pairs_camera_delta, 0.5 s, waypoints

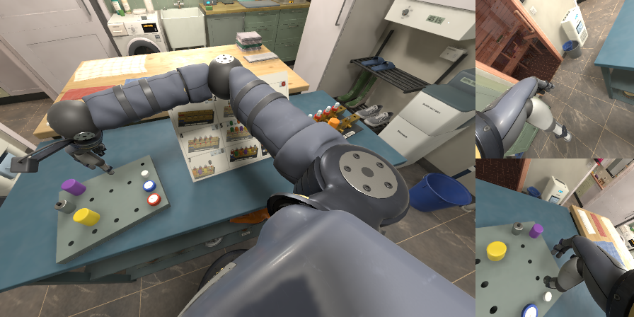R -404 27 470, 1 61 79, -92 -30 25, 50, tips 15 15 124, 23 79 125, 6 79 125, -10 40 66, -21 39 59. L -568 410 46, 0 61 79, 96 22 -16, 96, tips 15 12 123, 21 -106 124, 4 -106 125, -13 -107 122, -28 -104 102. Base. Head -45 52. Camera 525, 0 -61 -79

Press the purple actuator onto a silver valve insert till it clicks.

R: position x=-137 y=+40 z=+19 rotation rx=+0.1 ry=+4.9 rz=+6.7 grip=+1 thumb thumb_x=+0 thumb_y=+0 thumb_z=+0 index index_x=+0 index_y=+0 index_z=+0 middle middle_x=+0 middle_y=+0 middle_z=+0 ring ring_x=+0 ring_y=+0 ring_z=+0 little little_x=+1 little_y=+0 little_z=+0 | L: position x=+0 y=+0 z=+0 rotation rx=+0.0 ry=+0.0 rz=+0.0 | base forward=+0 left=+0 turn_left=+0.0
